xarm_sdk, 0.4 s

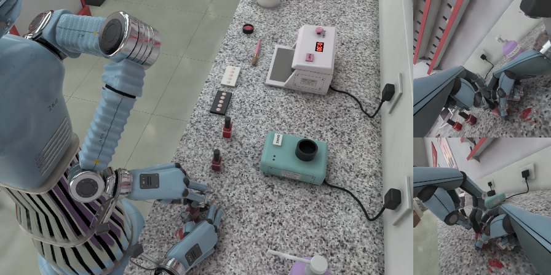R 513 -61 28, -56 64 -52, 72 69 7, 26, tips 15 68 126, 26 110 128, 7 111 128, -10 64 58, -22 63 51. L 509 -59 82, 19 25 -95, -91 -32 -26, 7, tips 15 -74 126, 25 -97 126, 6 -99 127, -10 -65 58, -22 -63 50. Camera 668 -420 815, -19 59 -78, 96 28 -2
right.set_servo_cartesian([512.8, -60.5, 28.5, 172.3, -58.1, 140.5])
right.set_gripper_position(208)
right.move_thumb(15.5, 67.7, 126.1)
right.move_index(26.0, 110.1, 127.6)
right.move_middle(6.9, 111.4, 127.6)
right.move_ring(-9.9, 64.2, 57.8)
right.move_little(-21.9, 62.9, 50.8)
left.set_servo_cartesian([508.7, -58.6, 81.8, -164.5, 9.7, -68.0])
left.set_gripper_position(57)
left.move_thumb(15.1, -74.1, 125.8)
left.move_index(25.4, -97.2, 126.5)
left.move_middle(6.3, -98.5, 126.7)
left.move_ring(-9.9, -64.7, 57.6)
left.move_little(-21.5, -62.6, 50.5)

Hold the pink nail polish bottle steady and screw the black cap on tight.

right.set_servo_cartesian([513.1, -60.2, 28.3, 172.6, -58.1, 140.2])
right.set_gripper_position(89)
right.move_thumb(16.7, 79.6, 123.8)
right.move_index(24.6, 100.9, 126.5)
right.move_middle(6.8, 101.5, 125.5)
right.move_ring(-10.4, 64.8, 57.7)
right.move_little(-21.5, 63.1, 50.3)
left.set_servo_cartesian([512.7, -55.9, 81.1, -172.0, 8.1, -69.2])
left.set_gripper_position(0)
left.move_thumb(16.1, -83.0, 122.7)
left.move_index(24.1, -91.0, 125.0)
left.move_middle(5.9, -90.8, 123.1)
left.move_ring(-10.4, -65.2, 57.6)
left.move_little(-20.7, -62.5, 50.1)
